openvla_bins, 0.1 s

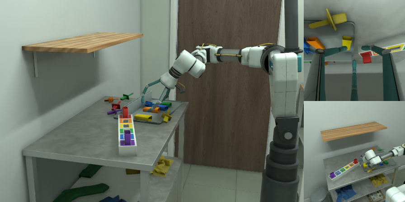R -15 25 1679, -57 72 39, -66 -12 -75, 55, tips 0 -34 200, 29 17 200, -30 17 200. Base. Camera 567, 1 -96 -27

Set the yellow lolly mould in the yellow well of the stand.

127 131 134 125 133 131 80 128 128 128 128 128 128 128 128 128 128 128 128
